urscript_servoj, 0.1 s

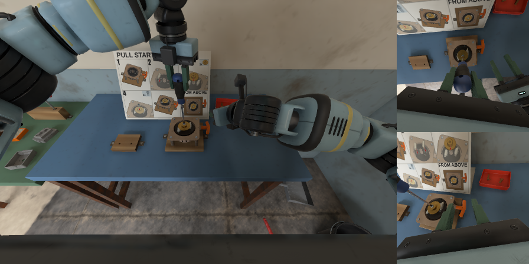R joints 105 37 -78 122 -145 75 66, 562 -71 156, 74 28 -62, 35 -94 0, 40. L joints 132 12 -82 68 98 -104 -140, 576 58 255, 0 -1 -100, -31 -95 1, 33. Torso joints 376. Base. Head 0 50. Camera 202 0 474, 64 0 -76, 0 -100 0
servoj([1.8259, 0.6416, -1.3602, 2.1330, -2.5254, 1.3111, 1.1438]) # right
rq_move(162) # right
servoj([2.3017, 0.2144, -1.4339, 1.1836, 1.7146, -1.8145, -2.4502]) # left
rq_move(178) # left
set_torso([0.376])
set_base([0.000, 0.000, 0.0000])
set_head([-0.0013, 0.8705])

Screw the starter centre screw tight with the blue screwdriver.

servoj([2.3056, 0.2146, -1.4323, 1.1862, 1.7132, -1.8170, -2.4448]) # left
rq_move(200) # left
